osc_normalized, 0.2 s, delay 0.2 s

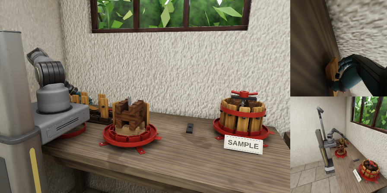R 506 180 32, -15 -60 -79, 97 -25 1, 37, tips 13 13 104, 20 64 105, 5 62 105. Base. Camera -563 -678 444, 90 35 -26, 37 -93 0

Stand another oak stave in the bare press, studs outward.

[-0.036, 0.021, 0.115, 0.231, 0.068, 0.238, 0.44, 0.004, 0.026, -0.007, 0.000, -0.007, -0.001, 0.000, 0.000, 0.000, 0.000, 0.000, 0.000]
